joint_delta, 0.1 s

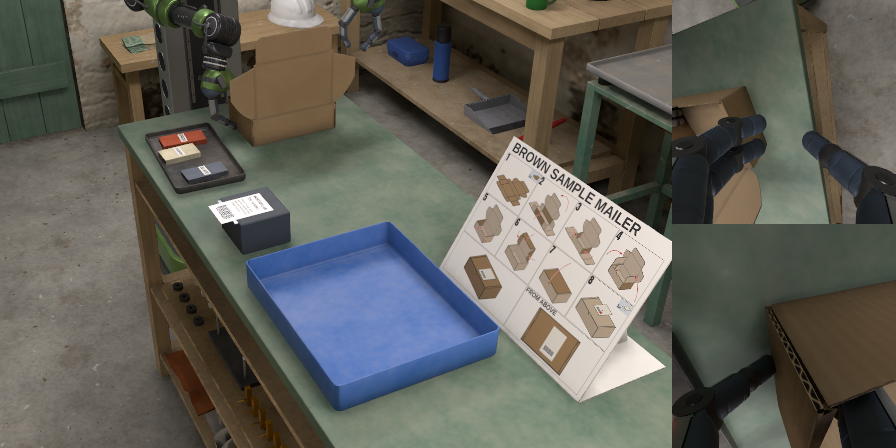R joints -16 -1 94 -27 -83 -66, 521 -120 875, 32 30 -90, -5 95 30, 4, tips 0 -14 144, 12 7 146, -12 8 146. L joints 5 1 117 -17 -100 -115, 489 241 1013, 7 -34 -94, 31 90 -30, 30, tips 0 24 146, 12 -23 146, -12 -23 147. Torso joints 753. Base. Camera 2456 -835 1878, -75 39 -54, 46 89 0

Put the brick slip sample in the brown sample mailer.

R497496506499498503496t500514494i500489495m500487494 L503496505502500498499t500500500i500500500m500499500 B507496502
